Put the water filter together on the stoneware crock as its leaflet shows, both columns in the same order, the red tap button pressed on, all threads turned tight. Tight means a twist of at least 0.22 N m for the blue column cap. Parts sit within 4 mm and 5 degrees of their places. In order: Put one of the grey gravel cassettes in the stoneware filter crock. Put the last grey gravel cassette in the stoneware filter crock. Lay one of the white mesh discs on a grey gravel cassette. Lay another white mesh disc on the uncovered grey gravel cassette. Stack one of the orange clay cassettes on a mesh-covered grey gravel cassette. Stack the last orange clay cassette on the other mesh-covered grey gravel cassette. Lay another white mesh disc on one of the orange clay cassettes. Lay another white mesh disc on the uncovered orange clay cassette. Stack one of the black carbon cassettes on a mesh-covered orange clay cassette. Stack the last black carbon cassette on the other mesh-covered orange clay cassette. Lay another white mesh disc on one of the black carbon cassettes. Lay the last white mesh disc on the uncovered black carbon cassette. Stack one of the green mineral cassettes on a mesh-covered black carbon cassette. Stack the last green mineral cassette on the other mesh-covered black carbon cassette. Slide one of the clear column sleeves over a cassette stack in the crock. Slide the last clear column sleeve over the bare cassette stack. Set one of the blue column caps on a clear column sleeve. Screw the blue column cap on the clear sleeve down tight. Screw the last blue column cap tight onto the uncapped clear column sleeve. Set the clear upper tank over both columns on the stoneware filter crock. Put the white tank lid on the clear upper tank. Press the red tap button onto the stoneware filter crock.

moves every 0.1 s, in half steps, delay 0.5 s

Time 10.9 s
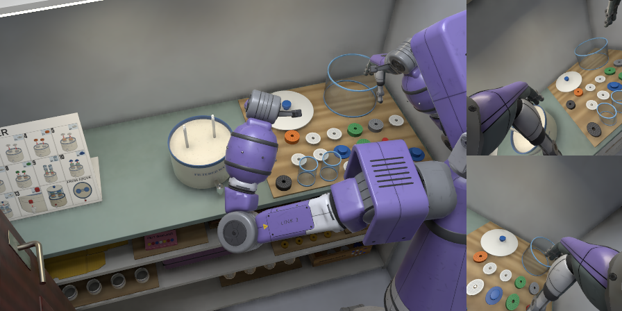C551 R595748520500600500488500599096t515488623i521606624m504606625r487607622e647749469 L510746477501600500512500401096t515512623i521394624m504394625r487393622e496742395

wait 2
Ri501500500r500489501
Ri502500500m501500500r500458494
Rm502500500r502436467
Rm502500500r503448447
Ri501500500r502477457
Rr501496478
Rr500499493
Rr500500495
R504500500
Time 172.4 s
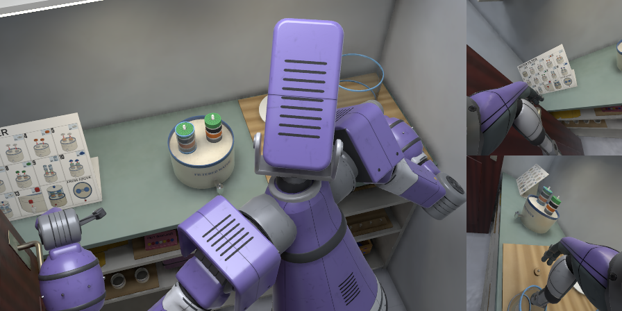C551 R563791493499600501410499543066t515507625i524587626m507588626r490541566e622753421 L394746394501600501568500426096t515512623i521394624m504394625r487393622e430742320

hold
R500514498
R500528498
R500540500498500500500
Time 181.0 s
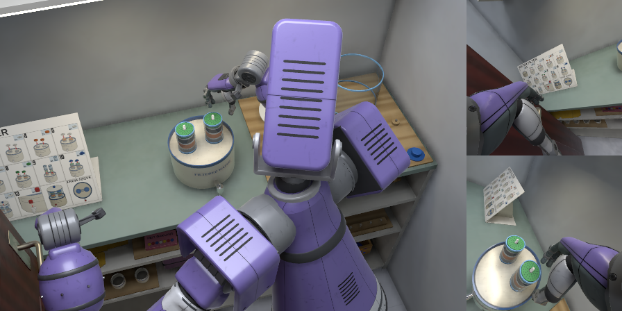C551 R486758512499600501418498558047t515516624i524577625m507578625r490540566e563760481 L394746394501600501568500426096t515512623i521394624m504394625r487393622e430742320

R606558505500514498500t500501500i500499500r500500499e579512418
R610560505500514498500t500503500i500497500m500498500
R608556505500514498500t500499500i499500500m500500501
R610560507500514498500i500501500
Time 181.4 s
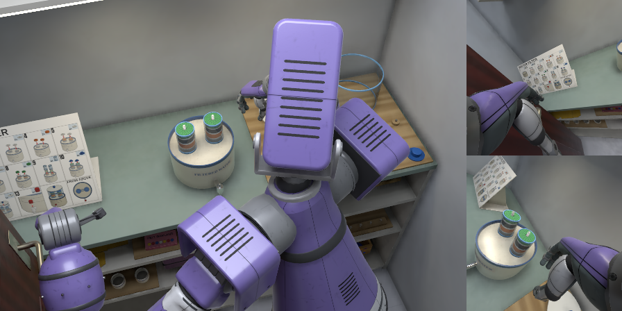C551 R510769513499600501425499566042t515518624i524575626m507575625r490540567e586766468 L394746394501600501568500426096t515512623i521394624m504394625r487393622e430742320

R606558505500514498500m500501500
R606558505500514498500
R608560505500514500500
R606558505500514500500
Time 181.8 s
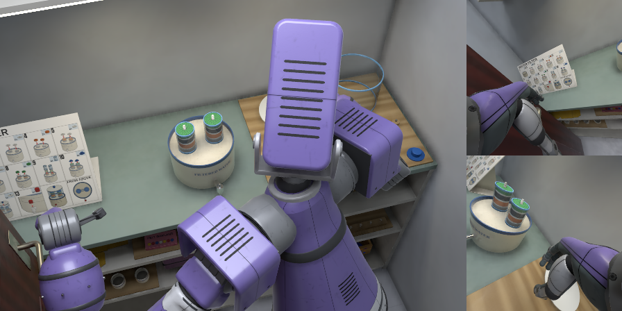C551 R534782514499600500432499573037t515521624i524573626m506573625r490540566e601767449 L394746394501600501568500426096t515512623i521394624m504394625r487393622e430742320

R600552504500512498500e509496452
R589548503500512498500
R563534503
R539522503500506498500
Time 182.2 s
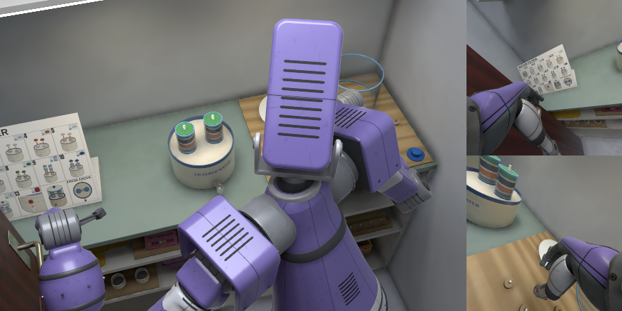C551 R557794515500600500440500580039t515520624i524574626m506574625r490540566e608767433 L394746394501600501568500426096t515512623i521394624m504394625r487393622e430742320

R518510501
hold
hold
hold
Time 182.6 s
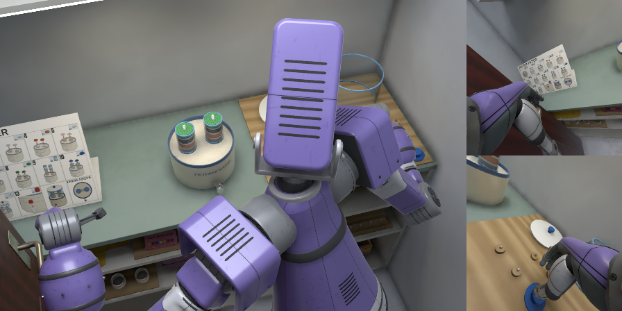C551 R578805516500600500447500585039t515520624i524574626m506574625r490540566e610765425 L394746394501600501568500426096t515512623i521394624m504394625r487393622e430742320

hold
R500510500
R500520500502500502500
R500528500
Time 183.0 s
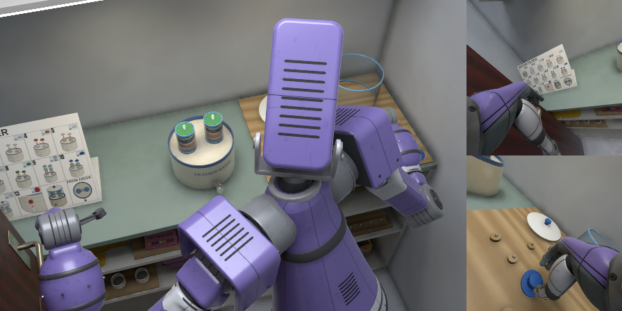C551 R581807516501600500449500586039t515520624i524574626m506574625r490540566e610765425 L394746394501600500568500426096t515512623i521394624m504394625r487393622e430742320

R500532500
R500528502
R498522500t500503500i500497500m500497500
R498512500t500508500i500491500m500492500
R500506500t500512500i500487500m500488500
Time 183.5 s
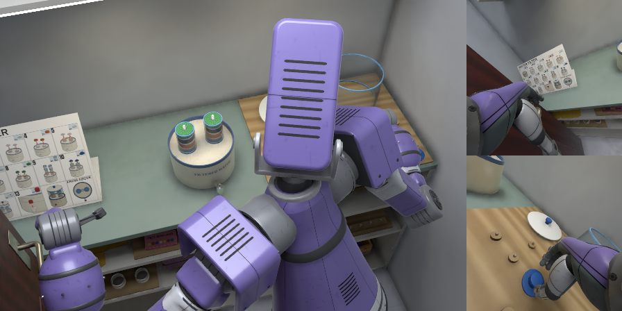C551 R581810516500600501449499586039t515520624i524574626m506574625r490540566e609766424 L394746394501600500568500426096t515512623i521394624m504394625r487393622e430742320

Rt500506500i500494500m500494500
Rt500504499i499499499m500499499
Rt501511497i499498498m500498498r500500497
Rt502515496i499495498m500495497
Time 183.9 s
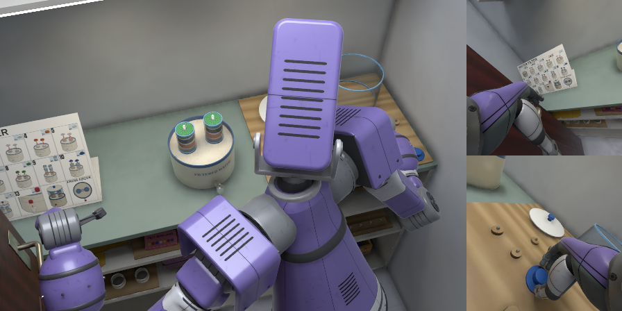C551 R581816516500600501449499586036t515521624i524573626m506573625r490540566e608767423 L394746394501600500568500426096t515512623i521394624m504394625r487393622e430742320

R500498500t501513496r500500497
R500484500t501514496i499492498m500492497r500500497
R498464500500498500500
R485436496500494500500t501513497r500500497
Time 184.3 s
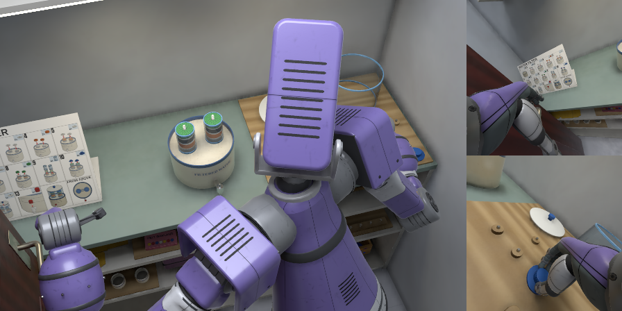C551 R581816516500600501449499586027t515526625i524567626m506568625r490540566e608767423 L394746394501600500568500426096t515512623i521394624m504394625r487393622e430742320

R466414489500488500500m499492498r500501497
R434420479498478500500
R405432471498468500500e506494531
R392446465500464500500t501514496m500493498r500501498
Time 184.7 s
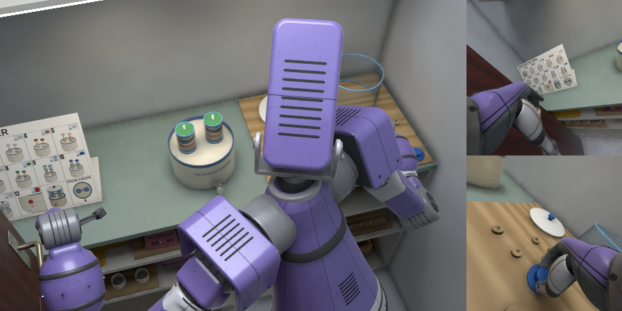C551 R581814516500600501449499586025t515528624i524567625m507568625r490540561e609766424 L394746394501600500568500426096t515512623i521394624m504394625r487393622e430742320

R388450463500462500500
R390452465498462500500
R386450468498460502500r500501499
R383450472500460502500
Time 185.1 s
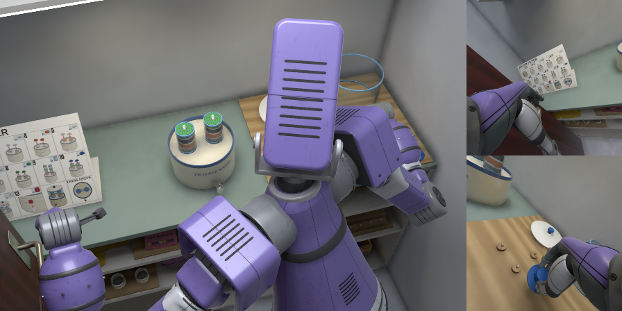C551 R571797513500600500438500579025t515527624i524566625m506567625r490541558e612763428 L394746394501600500568500426096t515512623i521394624m504394625r487393622e430742320

R383452474500460502500
R382450478498460500500e451484612
R385450484498462500500e433482613
R384450492498462502500e418482607
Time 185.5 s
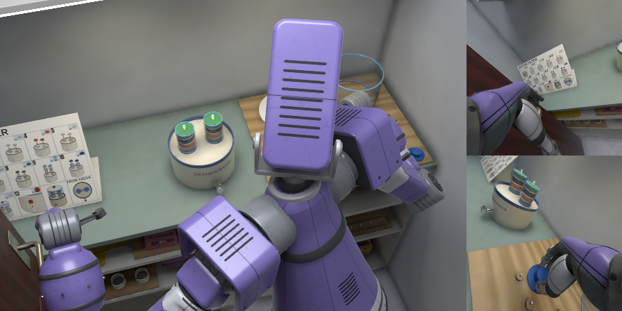C551 R547786505500600500419500559025t515527624i524566625m506567625r490542557e612762441 L394746394501600500568500426096t515512623i521394624m504394625r487393622e430742320

R382452497498462502500e398486595
R383450500500462502500e382490579
R379448503501460504500e368486567
R378450507500460502500e362480556
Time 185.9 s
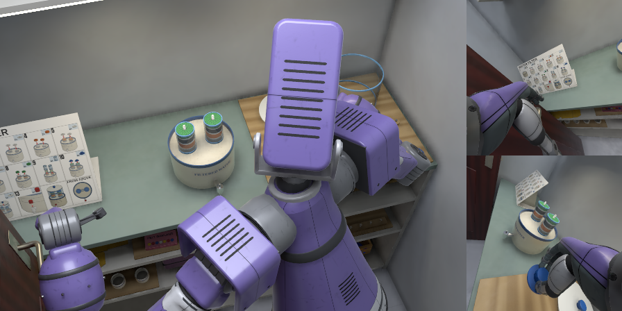C551 R521776500501600500405500532025t515527624i524566625m506567625r490543556e601758465 L394746394500600500568500426096t515512623i521394624m504394625r487393622e430742320

R378450509500460502500
R380456509500460502500
R382466509500460502500
R390488508500460502500
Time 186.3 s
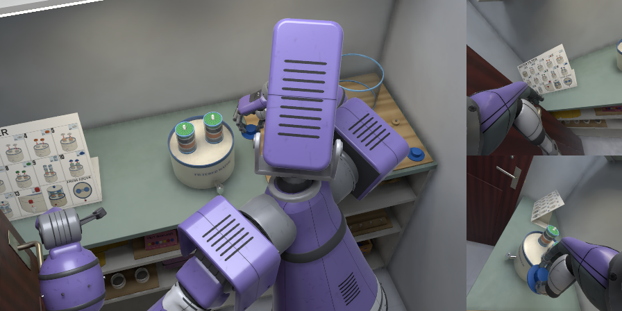C551 R497765499501600500400501504025t515527624i524566625m506567625r490543556e577755483 L394746394500600500568500426096t515512623i521394624m504394625r487393622e430742320

R408510503500464502500
R439524501500474502500
R470526500500486502500
R490518501500494502500
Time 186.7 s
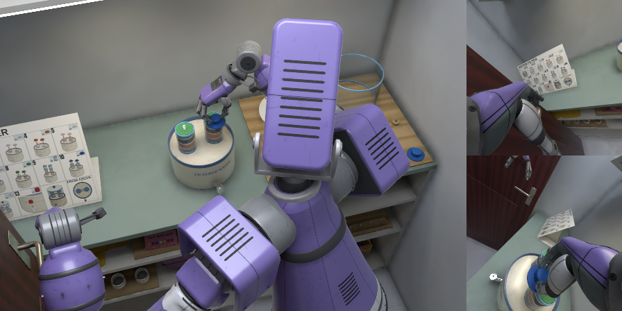C551 R470755501500600500403500474025t515527624i524566625m506567625r490543556e547746491 L394746394500600500568500426096t515512623i521394624m504394625r487393622e430742320

hold
hold
R500500500502502502500
hold
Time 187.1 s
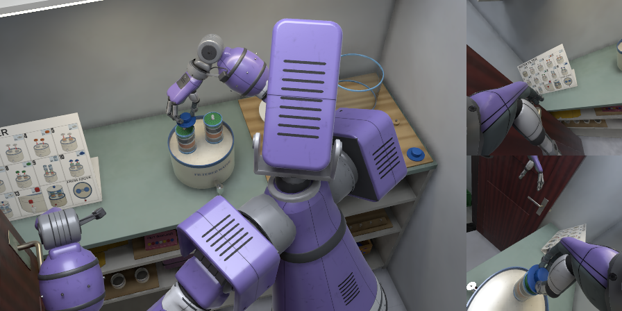C551 R453758501500600499412500452025t515527624i524566625m506567625r490543556e533741490 L394746394501600500568500426096t515512623i521394624m504394625r487393622e430742320

R500500500500500500500
hold
R500500500
R500502500
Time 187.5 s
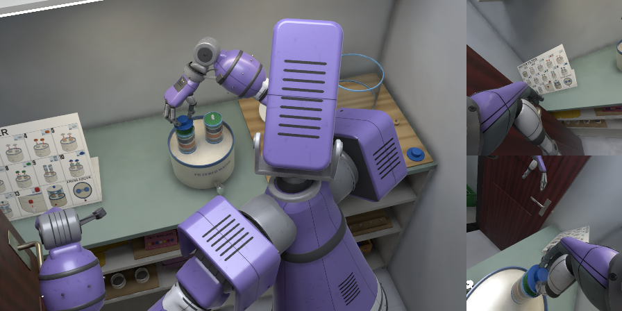C551 R453759501500600499413500450025t515527624i524566625m506567625r490543556e532741489 L394746394501600500568500426096t515512623i521394624m504394625r487393622e430742320

R500508498502500502500
R499514496505500503500
R502518498
R500518500
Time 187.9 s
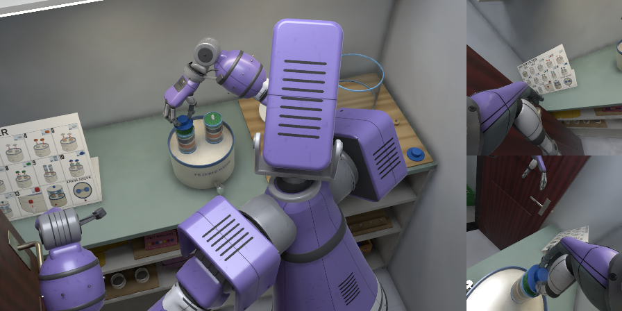C551 R452759501499600500413499451025t515527624i524566625m506567625r490543556e533742489 L394746394501600500568500426096t515512623i521394624m504394625r487393622e430742320

R500518500
R500522500500502500500
R500522500500510498500
R500520502498520498500
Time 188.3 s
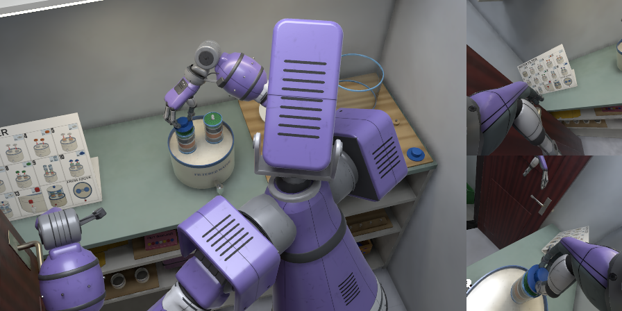C551 R452762501498600502413499451025t515527624i524566625m506568625r490543556e534743489 L394746394501600501568500426096t515512623i521394624m504394625r487393622e430742320

R500520502498542498500
R500520502500562498500
R500520502500582498500
R500520502500594498500
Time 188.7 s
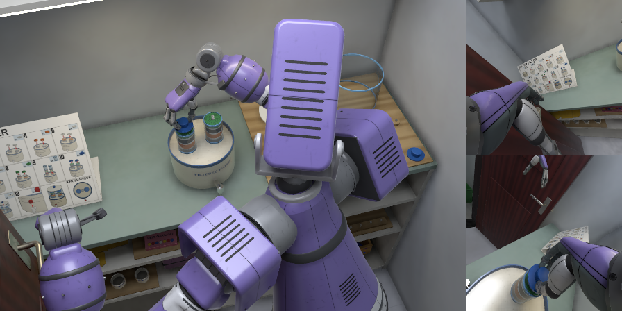C551 R452762501497600503412499453024t514527624i524566625m506566625r490543556e535744488 L394746394501600501568500426096t515512623i521394624m504394625r487393622e430742320

R500520502500600498500e496538470
R498520502498602498500
R498520502498604500500
R500520502500604498500
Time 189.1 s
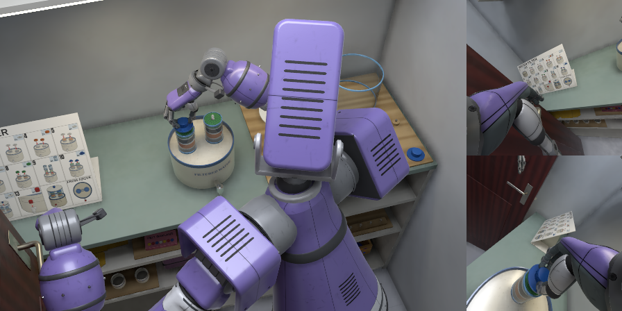C551 R452762501498600503400499495024t513527624i524565625m506567625r490543556e539749487 L394746394501600501568500426096t515512623i521394624m504394625r487393622e430742320

R500520500499604496500e441498472
R500520500499600496500e449474493
R500518500502574498500e467462513
R498502500504546499500e493424549
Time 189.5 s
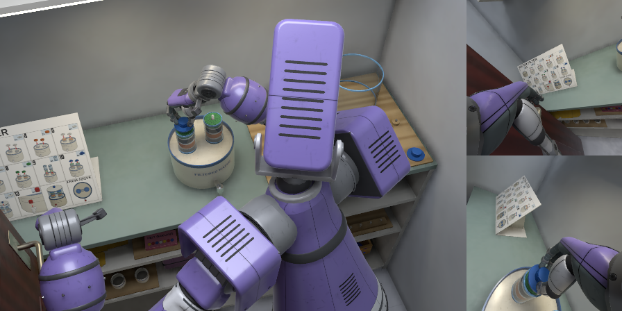C551 R452762501500600502417499556024t513527624i524565624m506566625r490543556e537754483 L394746394501600501568500426096t515512623i521394624m504394625r487393622e430742320

R502500502500536500500e501404561
R505500503498534500500e496410545
R503500504498532500500e488426528
R503500504500532498500e482434517
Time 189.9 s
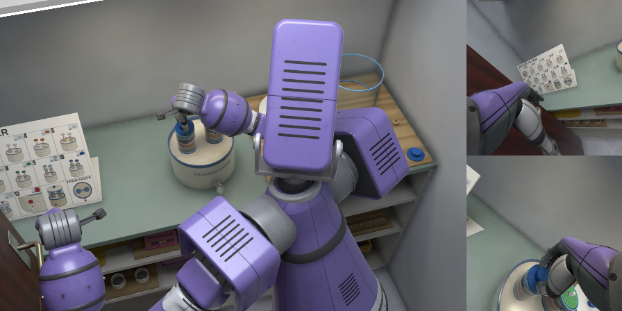C551 R452765501502600501480499598024t513527624i524565625m506567625r490543556e524751479 L394746394501600500568500426096t515512623i521394624m504394625r487393622e430742320

R502502502498550498500e466420505
R502502502498578498500e444400490
R505500503500588500500t500514497e436410475
R505500503500582500500e443438466
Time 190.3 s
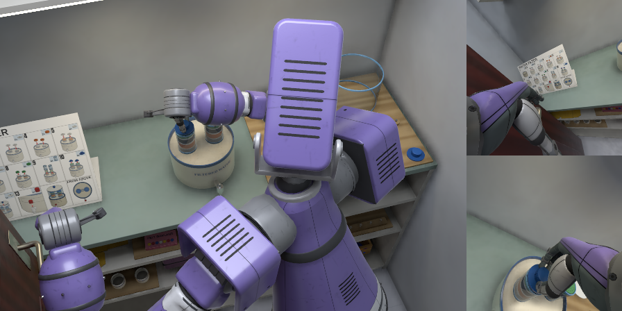C551 R452765501502600501505499600024t514527624i524566625m506567625r490543556e523732489 L394746394501600501568500426096t515512623i521394624m504394625r487393622e430742320

R504500501500562500500e457464468
R504500499500538498500
R504500499500520498500e484492488
hold
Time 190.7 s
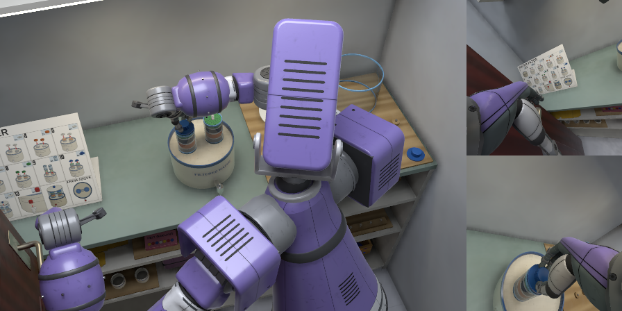C551 R452765501502600500552499586024t514527624i524565625m506566625r490543556e513714487 L394746394501600500568500426096t515512623i521394624m504394625r487393622e430742320

hold
hold
Rt501515496i499496499m500496498
Rt501507498i500498499m500498499
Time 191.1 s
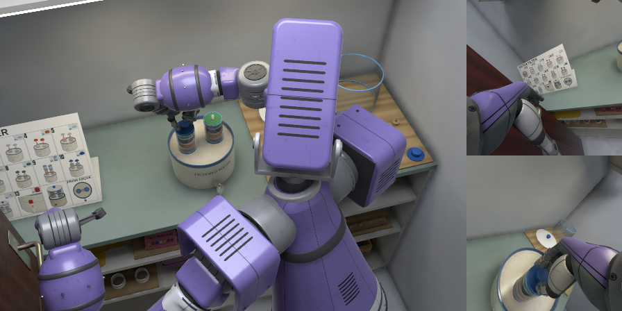C551 R452765501502600499577499564024t513526624i524564625m506566625r490543556e506709482 L394746394501600500568500426096t515512623i521394624m504394625r487393622e430742320

Rt500499500i500501500m500501500
hold
Rt500499500i500502500m500502500
Rt500499500i500503500m500503500
Rt499499500i500504500m500504500
Rt499499500
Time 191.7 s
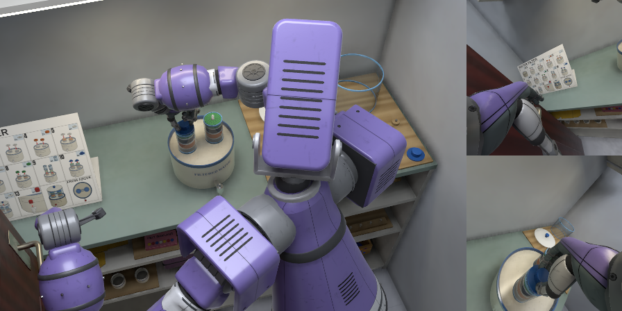C551 R453765502502600499577499563026t513524624i524565625m506566625r490543556e506709482 L394746394501600501568500426096t515512623i521394624m504394625r487393622e430742320

Ri500501500m500501500
R498498498500486502500t500496499i500503500m500503500r500499503e509484509
R498494498501462504500t501496499i500504500m500503500r500499505e525458521
R500492500501432504500t501498500i500504501r500499505e545448534
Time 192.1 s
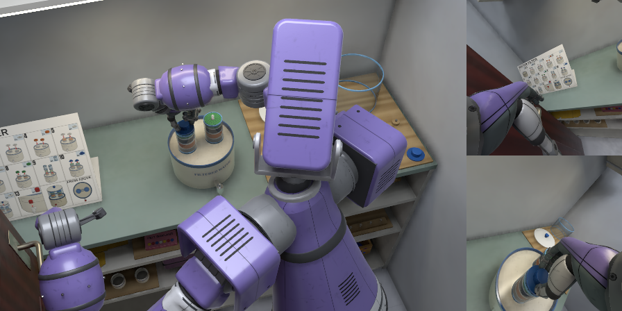C551 R453765502503600499577499564032t514522625i524568625m506569625r490543556e506709482 L394746394501600501568500426096t515512623i521394624m504394625r487393622e430742320

R502494500500406502500t501501500r500499506e567456545
R502498498500392502500m500501500r500499505
R502498500498390500500t501501500r500499504
R500498500498388500500
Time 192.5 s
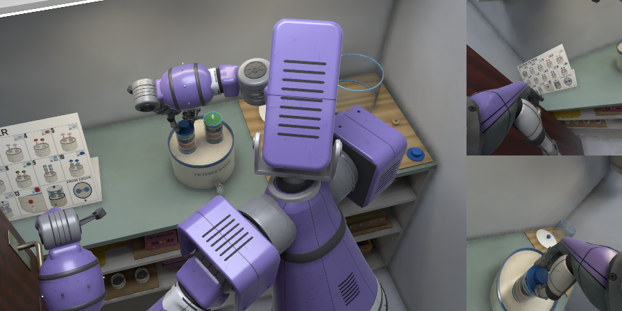C551 R452764501501600500568499573038t513519624i524571625m506572625r490542559e508705484 L394746394501600501568500426096t515512623i521394624m504394625r487393622e430742320

R500500500498386500500
R500500500498386502500e595500531
R500500500498388502500i500499500
R500498502498396502500t500501500i500498500e566496513
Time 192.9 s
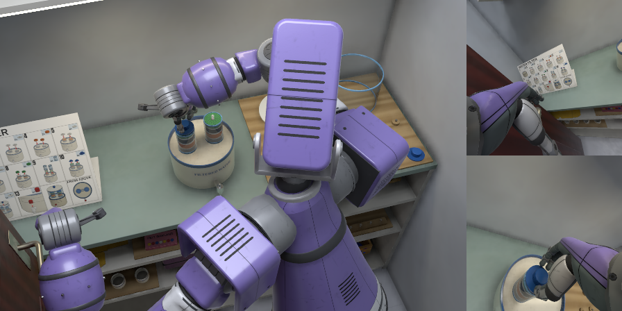C551 R453763501501600500499500600039t514519624i524574626m506574625r490541565e524698494 L394746394501600501568500426096t515512623i521394624m504394625r487393622e430742320

R498498502498414502500t500506499i499496499m500497499r500500499
R498498502498424502500t500502500i500499500m500498500r500500501
R498502502498428500500t500502500i500498500m500499500r500500501
R499500504498426502500t500505500i500497500m500498500r500500499
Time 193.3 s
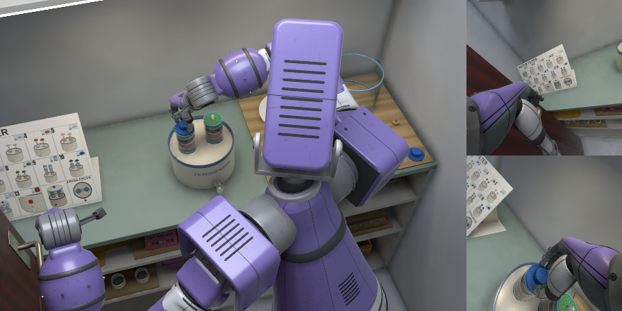C551 R453764501501600500424501565039t515520624i524573626m506574625r490540566e544698501 L394746394501600501568500426096t515512623i521394624m504394625r487393622e430742320

R499500504500428502500t500500501i500499500m500499500r500499500e492550501
R498504502500432500500i500502500r500499500
R500506500500436500500r500500501
R500506498500452500500t500505500i500495500m500496501
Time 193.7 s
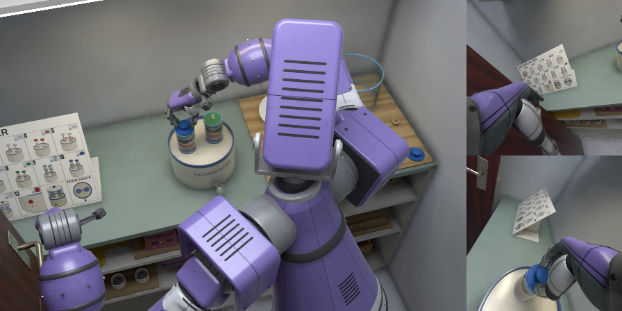C551 R453763501501600500400501509034t515522624i524571625m506572625r490540566e550699502 L394746394501600501568500426096t515512623i521394624m504394625r487393622e430742320

R500502500500476500500i500495500
Rt500506500i500495500m500495500
Rt500503499i500499499m500499499
Rt500507498i499497499m500497498r500500498
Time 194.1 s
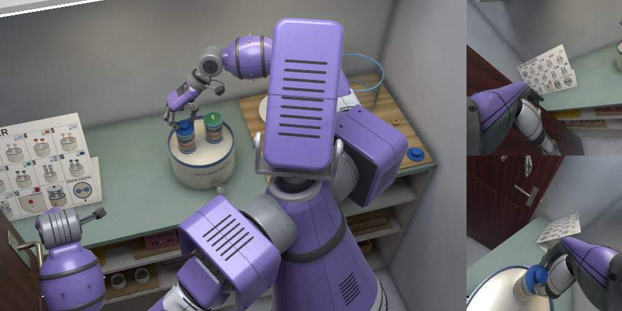C551 R453764501500600500406500465033t515523625i524571625m506571625r490540566e548706502 L394746394501600500568500426096t515512623i521394624m504394625r487393622e430742320

Rt501511497i499495499m500495498r500500497
R500500500500514500500t501512497
R500500500500536500500r500500497
R500500500500556500500i499495498m500495498r500500497
R500500502500568500500
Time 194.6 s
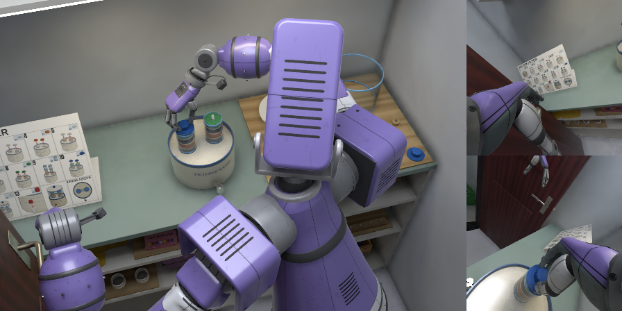C551 R453764501500600500413500450027t515526625i524567625m506568625r490540566e544710501 L394746394501600500568500426096t515512623i521394624m504394625r487393622e430742320

R500500502500574500500r500500497
R500500500500576500500
R500498500500580502500e496486501
R500500502500580502500i499494499r500501497
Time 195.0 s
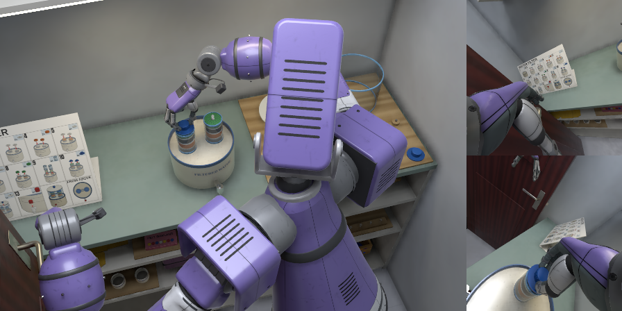C551 R453764501500600500404500472025t515527624i524567625m506568625r490540562e548707502 L394746394501600501568500426096t515512623i521394624m504394625r487393622e430742320

R500500502500592500500
R498498502500604500500
R498500502502612500500r500501499e418496479
R500498502502614500500
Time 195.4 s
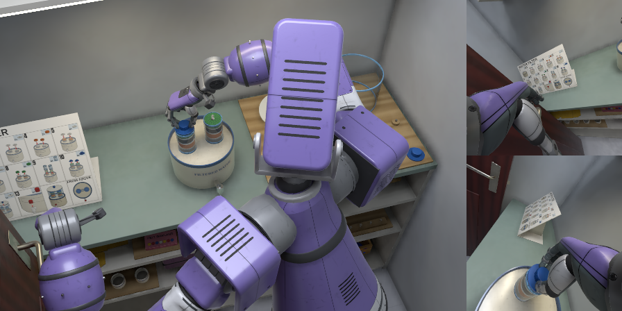C551 R453765501500600500404500528025t515528624i524567625m507568625r490540559e550702502 L394746394501600500568500426096t515512623i521394624m504394625r487393622e430742320

R501498504502612500500e406504465
R500500502500614500500
R502500502500614498500e408510452
R502500502500614498500e412496446
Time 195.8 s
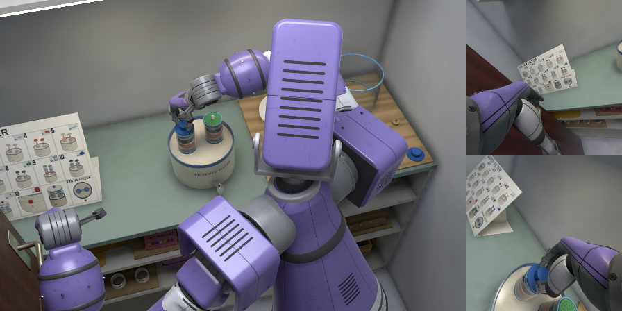C551 R453765501500600499440501580025t516527624i524567625m507568625r490541557e543702501 L394746394501600500568500426096t515512623i521394624m504394625r487393622e430742320

R502498500502594498500
R502498500502574498500i499496499m500497499r500501500e448498459
R504500499502544500500t500505499i500498500m500498500
R502498500t500499500i500500499m500501500r500499500
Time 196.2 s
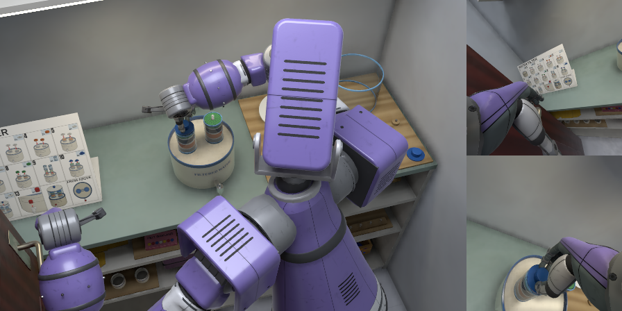C551 R452765501499600499531501595025t515526624i524566625m507567625r490542556e518704491 L394746394501600500568500426096t515512623i521394624m504394625r487393622e430742320

R502498500500502500500t500499500i500501500r500499500
Rt500498500i500502500m500502500
Ri500502500m500503500
Rt500498500i500502500m500502500
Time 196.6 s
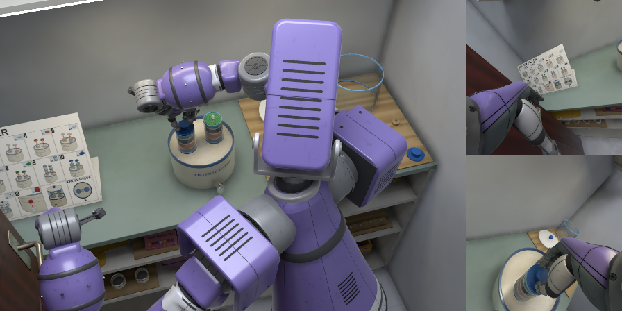C551 R452765501500600500577500564026t515526624i524566625m507567625r490543556e506704483 L394746394501600500568500426096t515512623i521394624m504394625r487393622e430742320

hold
R500500500500498500500t500499500
R500498500500482500500t500497500i500504500m500503500r500499505
R500496502500458500500e525478519
R500496502500430500500r500499506
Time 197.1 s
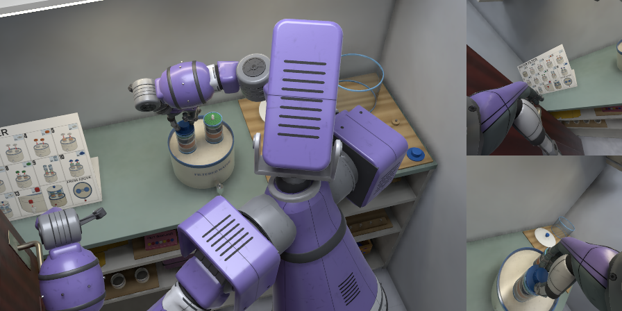C551 R453764501500600500577500563032t515523625i524569625m507570625r490542556e506704482 L394746394501600501568500426096t515512623i521394624m504394625r487393622e430742320

R500496500500406500500r500499505
R502498500498390500500r500500504e577468548
R502498500498388500500r500500503
R500500500498386500500
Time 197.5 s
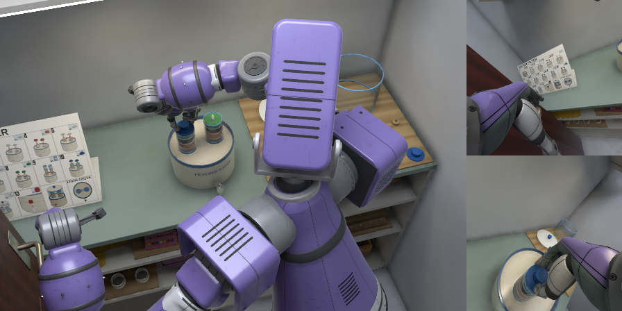C551 R453764501500600500567500574037t515520625i524572625m507572625r490541560e509702484 L394746394501600501568500426096t515512623i521394624m504394625r487393622e430742320

R500500500498390500500e592492535
R500500500498388502500
R500500500498388502500t500502500e582500521
R500500502500402502500t500503499i499499500
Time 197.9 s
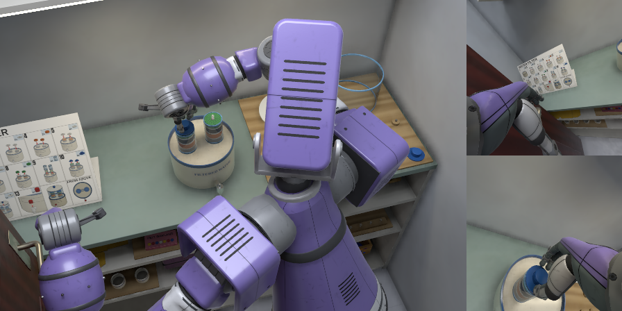C551 R453763501500600500496500600039t515520625i524573625m507573625r490540565e525695494 L394746394501600501568500426096t515512623i521394624m504394625r487393622e430742320

R500498502498416502500t500501500i500500501e537492505
R500500502498426500500t500502500i500499500
R497496505498428502500t500506500i500498500m500498500r500500499
R499502504498430502500t500501500r500500501
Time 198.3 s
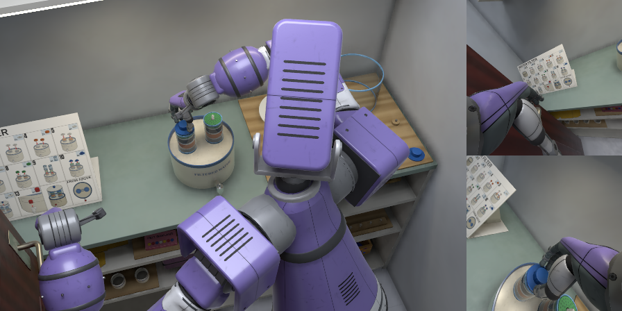C551 R453764501501600500423501564039t515520625i524573625m507573625r490540566e543695500 L394746394501600501568500426096t515512623i521394624m504394625r487393622e430742320

R498502502498432502500t500503499i500497499r499500500e499566506
R498502500500436500500t500497500i500499500r500500501e486578502
R500506502500438500500i500501500
R500504500500448500500t500502501i500497501m500497501
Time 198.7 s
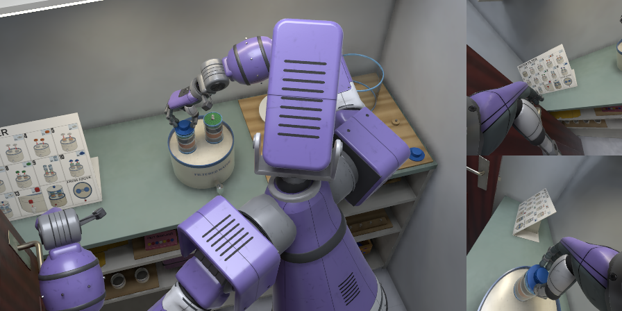C551 R453764501501600501400500509035t515523624i524572625m507573625r490540566e549695501 L394746394501600501568500426096t515512623i521394624m504394625r487393622e430742320

R500504500500472500500i500496500m500496500
Rt500505500i500495500m500496500
Rt500502500i500499500m500499500
Rt500506498i500497499m500498499r500500499
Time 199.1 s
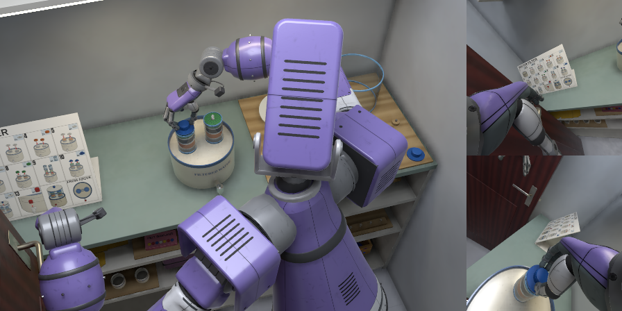C551 R453764501500600500408500462033t515523624i524570625m507571625r490540566e546709501 L394746394500600501568500426096t515512623i521394624m504394625r487393622e430742320

Rt500510498i499495499m499496499r500500497
R500500500500510500500t500512497i499494498m499494498
R500500500500532500500r500500497
R500500500500552500500t501512497r500500497
R500498502500566500500t501508498i499496499m500496499r500500497
